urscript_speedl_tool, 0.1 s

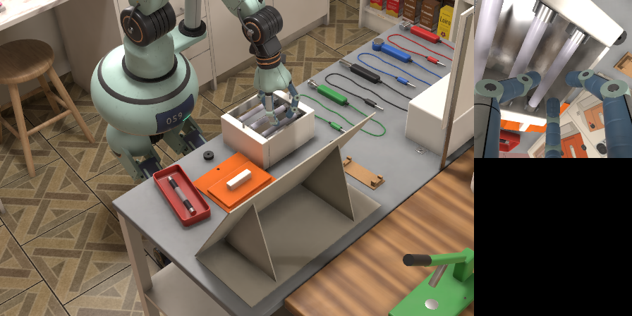R 33 1111 1368, 12 98 -13, 66 -18 -73, 34, tips 0 -25 147, 22 13 147, -22 13 147. Base. Camera 1218, -4 67 74, 100 7 0

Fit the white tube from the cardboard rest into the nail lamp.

speedl(in_tool([0.000, 0.006, -0.035, 0.00, 0.00, 0.00]), a=5)
rq_move(192)
set_thumb([0.000, 0.000, 0.000])
set_index([0.000, 0.000, 0.000])
set_middle([0.000, 0.000, 0.000])
set_base([0.000, 0.000, 0.00])
